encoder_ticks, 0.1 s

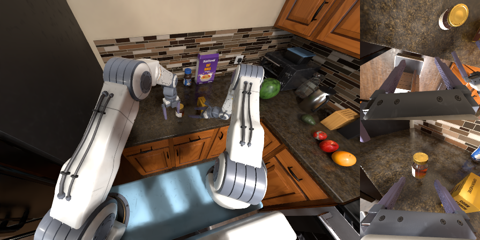R joints 31 67 101 102 56 13, 791 -259 102, 65 55 -51, 65 -76 0, 80. L joints -32 53 76 0 51 -130, 736 -94 182, 0 0 -100, 32 -95 0, 80. Torso joints 926. Camera 234 -19 748, 61 -16 -78, -25 -97 0
2396,2815,3199,3210,2685,2194,80,1689,2654,2907,2046,2630,573,80,926

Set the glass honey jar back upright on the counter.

done
